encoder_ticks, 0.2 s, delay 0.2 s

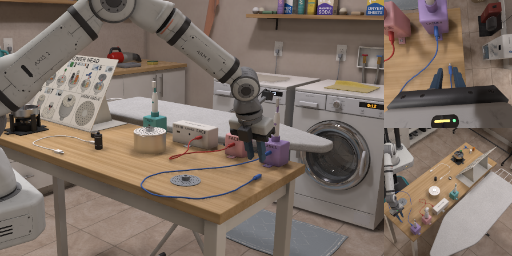R joints 24 43 84 23 38 -54, 705 -235 67, 36 10 -93, 23 -97 -1, 25. Torso joints 489. Base. Camera -149 -1018 434, 61 76 -25, 78 -62 2
2326,2538,3001,2306,2479,1433,25,489,0,0,2048

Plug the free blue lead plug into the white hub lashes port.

2331,2545,3003,2309,2466,1427,25,489,0,0,2048
